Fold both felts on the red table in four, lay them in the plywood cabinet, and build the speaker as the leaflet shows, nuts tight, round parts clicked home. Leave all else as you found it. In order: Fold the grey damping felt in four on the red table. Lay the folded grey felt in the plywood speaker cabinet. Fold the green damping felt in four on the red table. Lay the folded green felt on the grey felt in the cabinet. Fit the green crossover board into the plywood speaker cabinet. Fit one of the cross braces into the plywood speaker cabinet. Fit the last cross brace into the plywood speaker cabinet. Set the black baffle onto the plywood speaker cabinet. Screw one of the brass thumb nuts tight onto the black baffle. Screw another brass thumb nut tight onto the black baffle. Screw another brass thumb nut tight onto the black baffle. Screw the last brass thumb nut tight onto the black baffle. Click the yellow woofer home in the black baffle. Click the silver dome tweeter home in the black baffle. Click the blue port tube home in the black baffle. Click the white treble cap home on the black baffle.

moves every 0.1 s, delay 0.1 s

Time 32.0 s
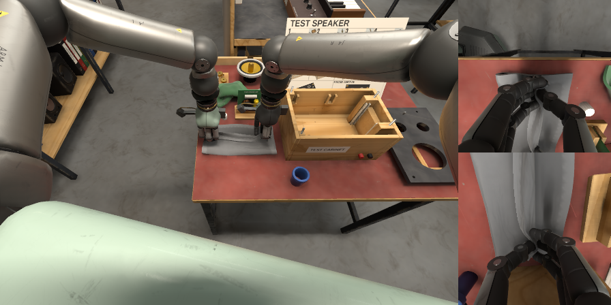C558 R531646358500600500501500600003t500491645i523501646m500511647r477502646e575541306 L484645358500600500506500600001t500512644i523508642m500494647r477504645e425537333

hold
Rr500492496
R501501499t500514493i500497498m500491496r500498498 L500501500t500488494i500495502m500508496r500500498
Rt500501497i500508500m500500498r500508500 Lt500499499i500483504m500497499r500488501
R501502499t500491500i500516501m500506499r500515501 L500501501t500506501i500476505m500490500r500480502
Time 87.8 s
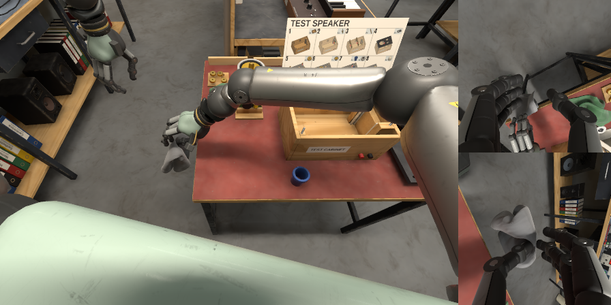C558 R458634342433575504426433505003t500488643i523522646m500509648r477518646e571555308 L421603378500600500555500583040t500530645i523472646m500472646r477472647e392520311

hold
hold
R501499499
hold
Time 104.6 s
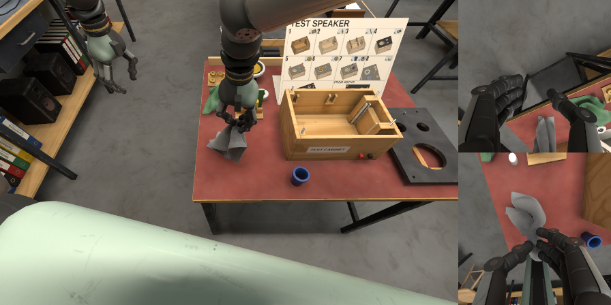C558 R506609340500600500600500494002t500489643i523512647m500509648r477512646e555498290 L421603378500600500555500583040t500530645i523472646m500472646r477472647e392520311

hold
hold
hold
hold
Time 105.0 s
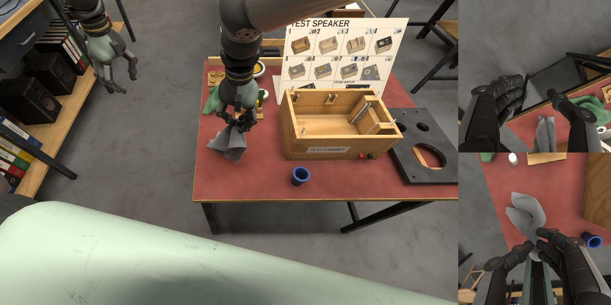C558 R506609340500600500600500494002t500489643i523512647m500509648r477512646e555498290 L421603378500600500555500583040t500530645i523472646m500472646r477472647e392520311

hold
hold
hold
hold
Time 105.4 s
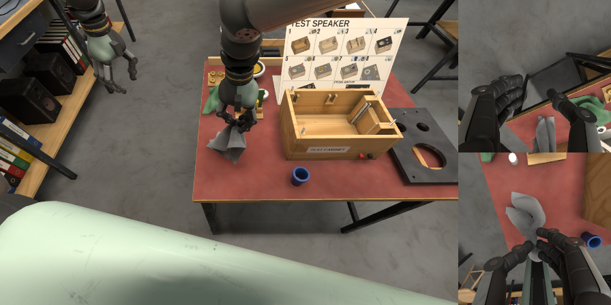C558 R506609340500600500600500494002t500489643i523512647m500509648r477512646e555498290 L421603378500600500555500583040t500530645i523472646m500472646r477472647e392520311

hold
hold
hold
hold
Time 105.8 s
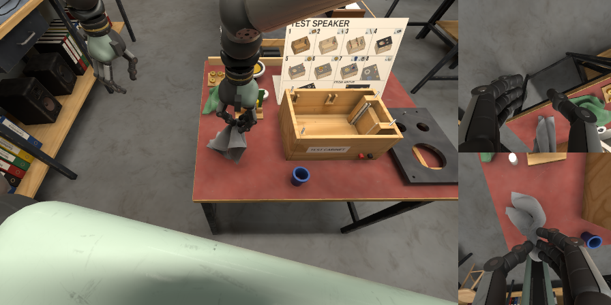C558 R506609340500600500600500494002t500489643i523512647m500509648r477512646e555498290 L421603378500600500555500583040t500530645i523472646m500472646r477472647e392520311

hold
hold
R501493499
R501486499
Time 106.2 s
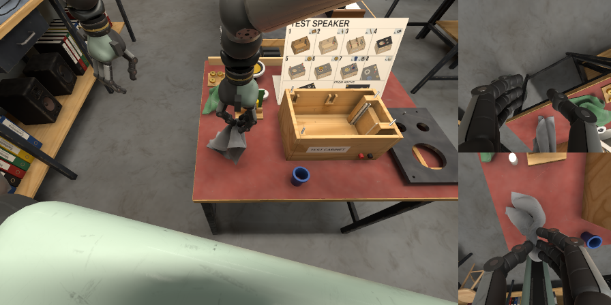C558 R506608340500600500600500494002t500489643i523512647m500509648r477512646e555498290 L421603378500600500556500583040t500530645i523472646m500472646r477472647e392520311

R501479499
R501474498
R501471498
R501471498
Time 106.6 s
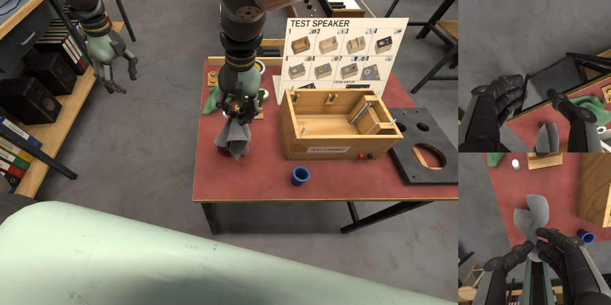C558 R506599340500600500600500494002t500489643i523512647m500509648r477512646e556494287 L421603378500600500556500583040t500530645i523472646m500472646r477472647e392520311

R501470499
R501472499
R500477498
R500483498
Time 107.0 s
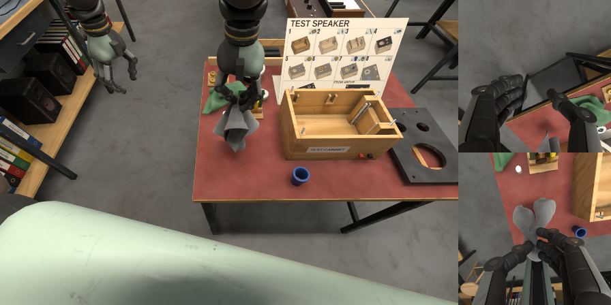C558 R506587340500600500600500494002t500489643i523512647m500509648r477512646e556489282 L421603378500600500555500583040t500530645i523472646m500472646r477472647e392520311

R501491499
R501497499
hold
hold
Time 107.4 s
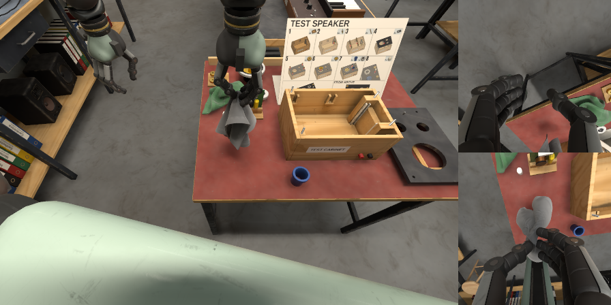C558 R506584340500600500600500493002t500489643i523512647m500509648r477512646e556487280 L421603378500600500555500583040t500530645i523472646m500472646r477472647e392520311

hold
hold
R501500498
hold
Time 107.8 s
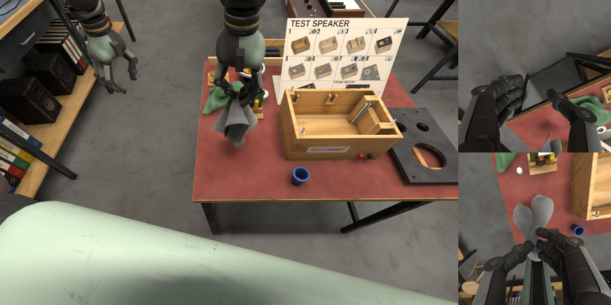C558 R506584340500600500600500494002t500489643i523512647m500509648r477512646e556487280 L421603378500600500556500583040t500530645i523472646m500472646r477472647e392520311

hold
hold
hold
hold
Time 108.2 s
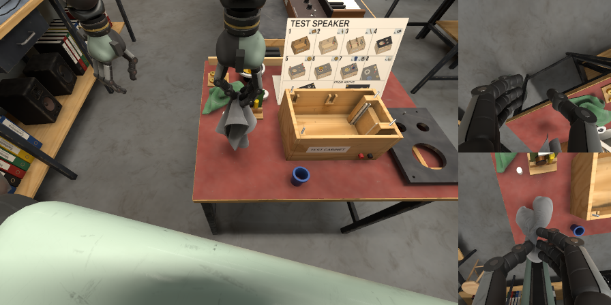C558 R506584340500600500600500494002t500489643i523512647m500509648r477512646e556487280 L421603378500600500555500583040t500530645i523472646m500472646r477472647e392520311

hold
hold
hold
hold
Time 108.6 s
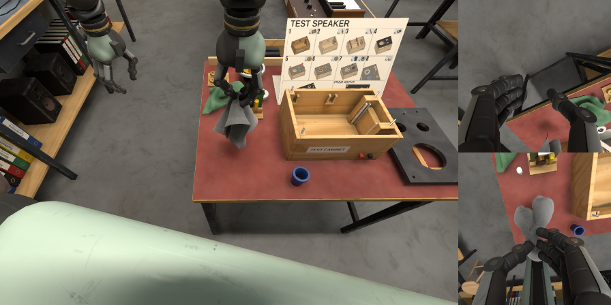C558 R506584340500600500600500494002t500489643i523512647m500509648r477512646e556487280 L421603378500600500555500583040t500530645i523472646m500472646r477472647e392520311

hold
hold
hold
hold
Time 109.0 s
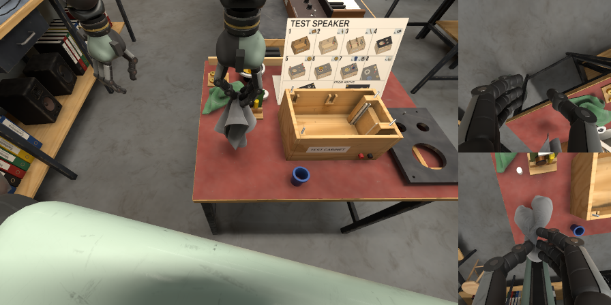C558 R506584340500600500600500494002t500489643i523512647m500509648r477512646e556487280 L421603378500600500555500583040t500530645i523472646m500472646r477472647e392520311

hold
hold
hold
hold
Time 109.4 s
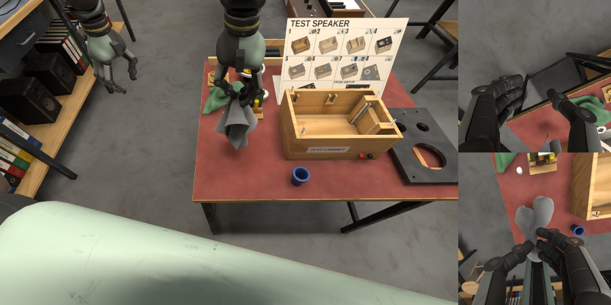C558 R506584340500600500600500494002t500489643i523512647m500509648r477512646e556487280 L421603378500600500555500583040t500530645i523472646m500472646r477472647e392520311

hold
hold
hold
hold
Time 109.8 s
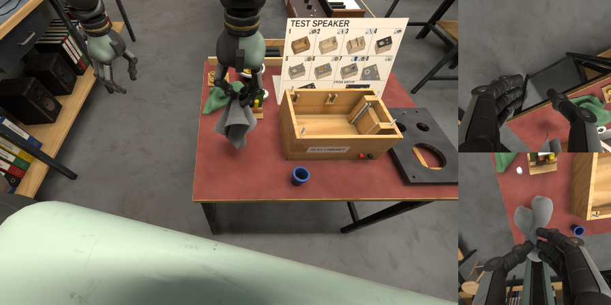C558 R506584340500600500600500494002t500489643i523512647m500509648r477512646e556487280 L421603378500600500555500583040t500530645i523472646m500472646r477472647e392520311

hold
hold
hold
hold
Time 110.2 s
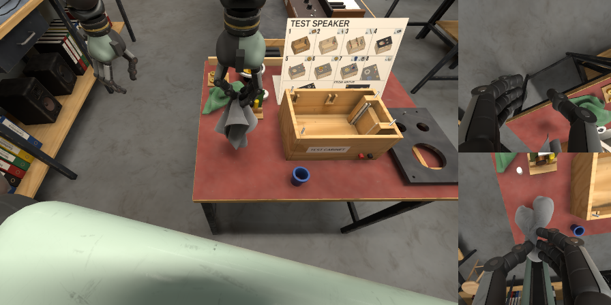C558 R506584340500600500600500494002t500489643i523512647m500509648r477512646e556487280 L421603378500600500555500583040t500530645i523472646m500472646r477472647e392520311

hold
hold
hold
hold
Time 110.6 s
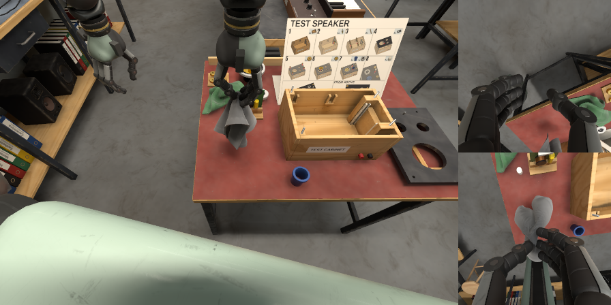C558 R506584340500600500600500494002t500489643i523512647m500509648r477512646e556487280 L421603378500600500555500583040t500530645i523472646m500472646r477472647e392520311

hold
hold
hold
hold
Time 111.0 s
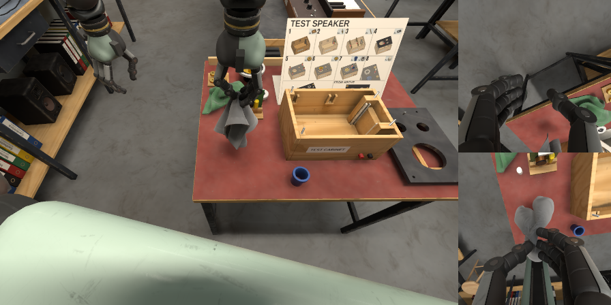C558 R506584340500600500600500494002t500489643i523512647m500509648r477512646e556487280 L421603378500600500555500583040t500530645i523472646m500472646r477472647e392520311

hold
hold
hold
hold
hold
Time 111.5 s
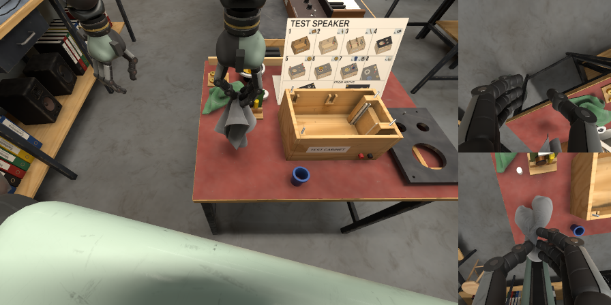C558 R506584340500600500600500494002t500489643i523512647m500509648r477512646e556487280 L421603378500600500555500583040t500530645i523472646m500472646r477472647e392520311

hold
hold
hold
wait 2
R501497498 L502499497499498497500t500503500i500497500m500497500r500497500
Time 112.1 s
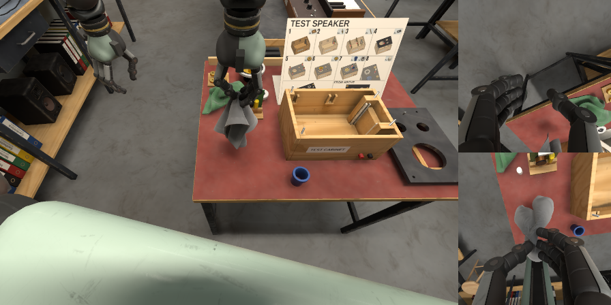C558 R506584340500600500600500494002t500489643i523512647m500509648r477512646e556487280 L421603378500600500555500583040t500530645i523472646m500472646r477472647e392520311

R501495498 L503500495498497494500t500506500i500494500m500494500r500494500
R501493499 L505502492498496490500t500509500i500491500m500491500r500491500
R500492499 L506502490497494487500
R500492498 L507502490497494486500
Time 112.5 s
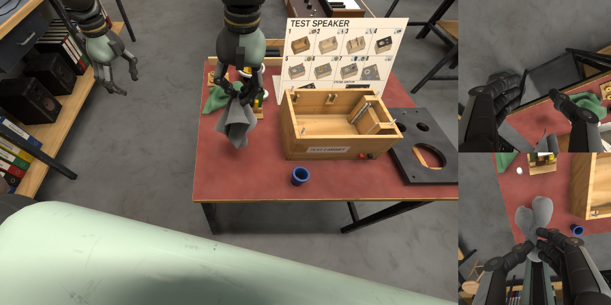C558 R506582340500600500600500493002t500489643i523512647m500509648r477512646e556487279 L422603376509600498552497585050t500534645i523467646m500467646r477467647e389522310

R501492498 L509502491497494486500
R502491499 L510503490496494486500
R501491499 L510503489496494486500r500499500
R501491499 L511503490497494485500
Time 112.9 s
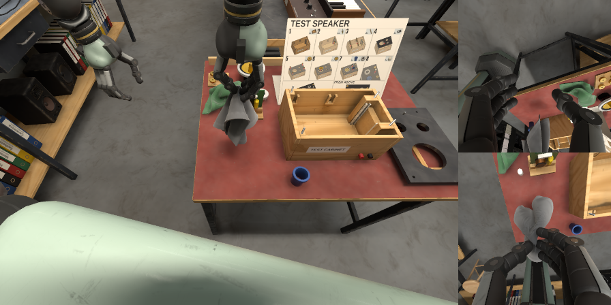C558 R507579340500600500600500494002t500489643i523512647m500509648r477512646e556485278 L426605373530595494542492590058t500539645i523463646m500463646r477463647e383528306

R501491498 L511503490497493485500e486513488
R501491498 L511503490497493486500
R501491498 L512503490497494486500
R501491499 L513504489497494486500
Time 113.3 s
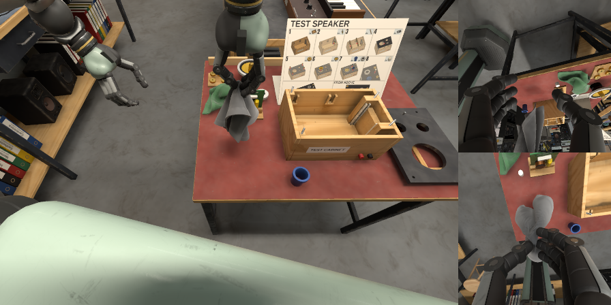C558 R507576340500600500600500494002t500489643i523512647m500509648r477512646e555484277 L431606369551586494531488594058t500539645i523463646m500463646r477463647e376535300

R501491499 L513503490497494485500
R501491498 L513503490496495485500
R501491498 L514503490496495485500
R501491499 L515504489496496485500
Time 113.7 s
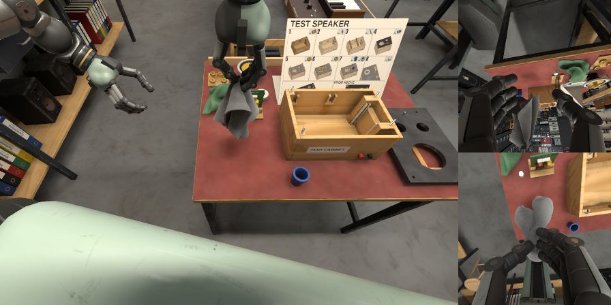C558 R507572340500600500600500493002t500489643i523512647m500509648r477512646e555483275 L437608365568573494521488597058t500539645i523463646m500463646r477463647e370542295

R501491499 L515504490496498485500
R501491498 L516504490496498484500
R501491499 L517504490496498484500
R501490499 L518504490496498484500
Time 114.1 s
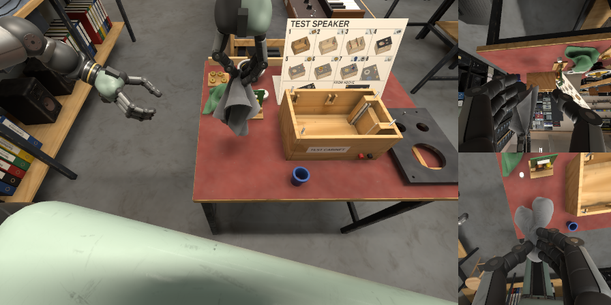C558 R507568340500600500600500493002t500489643i523512647m500509648r477512646e554482274 L443610361583555493514491599058t500539645i523463646m500463646r477463647e367548290

R501491498 L519504490496498484500
R501491498 L520504490495498485500
R501490498 L520504490495498485500
R501490499 L521504490496498484500
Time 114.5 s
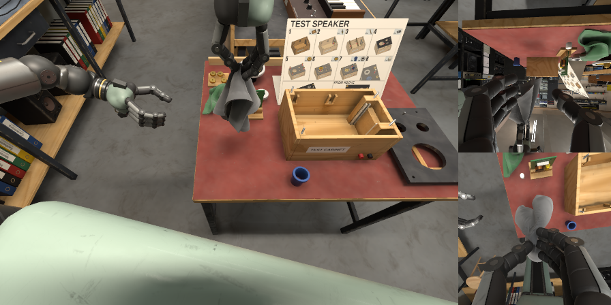C558 R507564340500600500600500493002t500489643i523512647m500509648r477512646e553481272 L451612358594534492510495599058t500539645i523463646m500463646r477463647e366553288

R501491499 L521504490496497485500
R501493498 L517503492497498488500
R501495498 L512502493498498491500
R501496499 L507500496499499495500
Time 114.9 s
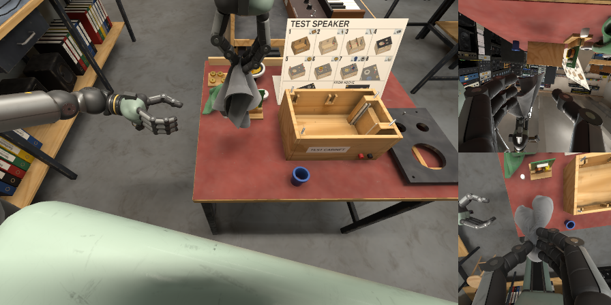C558 R507561340500600500600500493002t500489643i523512647m500509648r477512646e552480271 L460614354599514493507500600058t500539645i523463646m500463646r477463647e367558289

hold
hold
hold
hold
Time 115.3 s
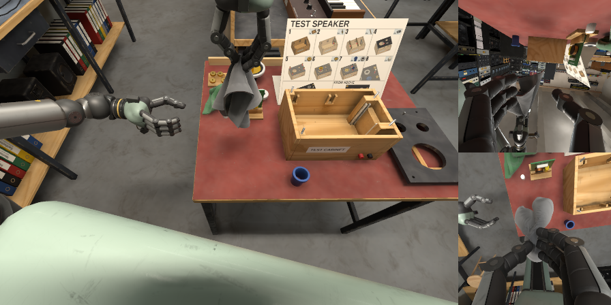C558 R507560340500600500600500493002t500489643i523512647m500509648r477512646e552480270 L461614353599509493507501600058t500539645i523463646m500463646r477463647e368560290

hold
hold
hold
hold
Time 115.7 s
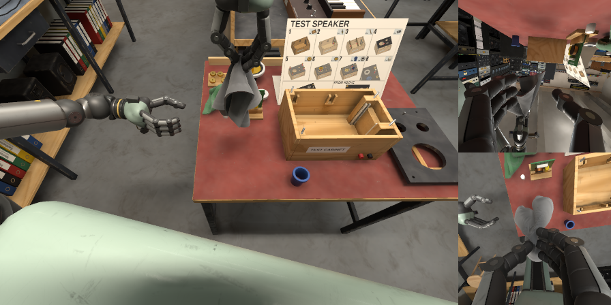C558 R507560340500600500600500493002t500489643i523512647m500509648r477512646e552480270 L461614353599509493507501600058t500539645i523463646m500463646r477463647e368560290

hold
hold
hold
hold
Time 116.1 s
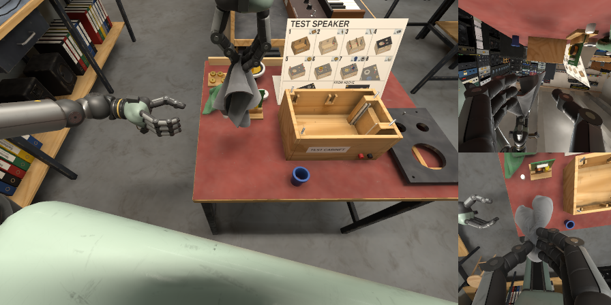C558 R507560340500600500600500493002t500489643i523512647m500509648r477512646e552480270 L461614353599509493507501600058t500539645i523463646m500463646r477463647e368560290

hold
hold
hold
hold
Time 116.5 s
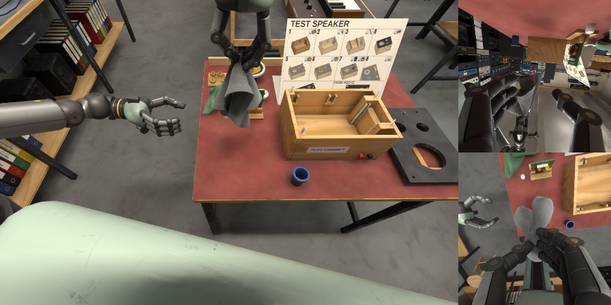C558 R507560340500600500600500493002t500489643i523512647m500509648r477512646e552480270 L461614353599509493507500600058t500539645i523463646m500463646r477463647e368560290

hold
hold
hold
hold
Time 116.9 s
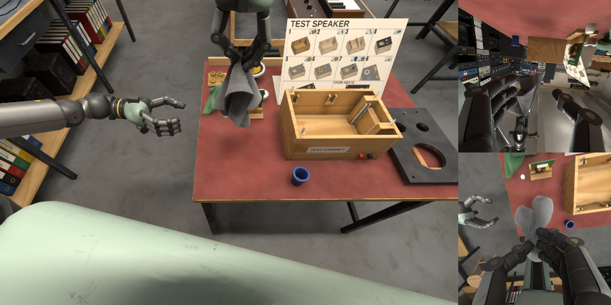C558 R507560340500600500600500493002t500489643i523512647m500509648r477512646e552480270 L461614353599509493507500600058t500539645i523463646m500463646r477463647e368560290

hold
L507500498t500498500i500501500m500501500r500501500
L513502498t500495500i500505500m500505500r500505500
L519504499
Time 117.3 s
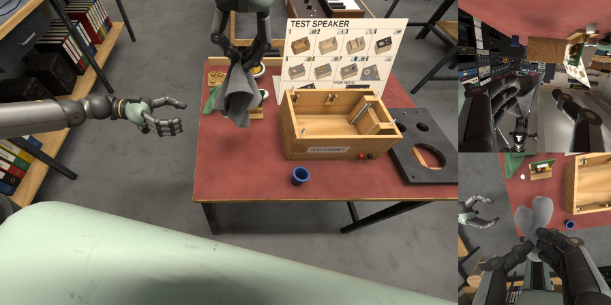C558 R507560340500600500600500493002t500489643i523512647m500509648r477512646e552480270 L463614353599509494506501600057t500538645i523463646m500463646r477463647e368560290

L523504499t500499500i500500501m500501500r500501500e510504515
L525504499t500493499i500503500m500503500r500503500e509503515
L524503498t500498500i500501500m500501500r500501500e509504513
L522502498t500494499i500503500m500503500r500503500e509504512
